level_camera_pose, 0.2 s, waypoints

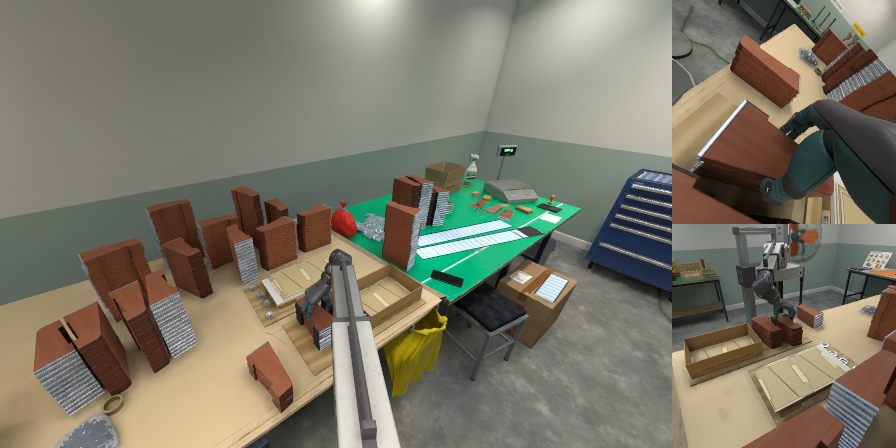R -72 790 737, -1 100 0, -85 -1 -52, 64, tips 15 6 122, 23 86 123, 6 84 123, -9 32 79, -18 32 71. Base. Camera 904, 0 48 88, 100 0 0
R482698434499600500415499448064t500500500i500500500m500500500r500500500l500500500 B500500500

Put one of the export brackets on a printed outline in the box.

R482698434499600500415499448046t501519498i500490500m500492499r500499496l501500497
